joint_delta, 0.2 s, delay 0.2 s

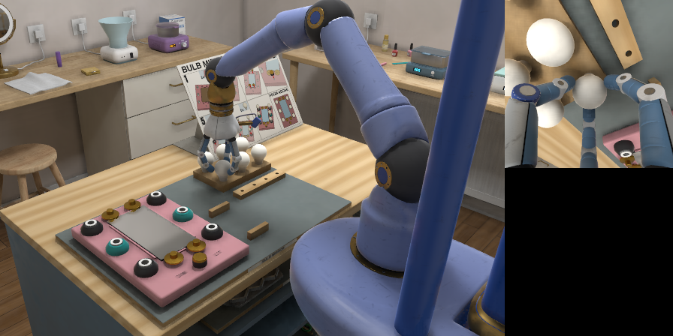R joints 24 51 27 81 -26 56 -108, 578 -70 73, -1 0 -100, -46 89 0, 42, tips 0 -28 147, 26 15 147, -25 15 146. Torso joints 572. Base. Camera -315 753 696, 61 -64 -46, -72 -69 1

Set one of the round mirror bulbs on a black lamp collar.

R501496502500502504499484t500503499i496498498m504498500 B500500500
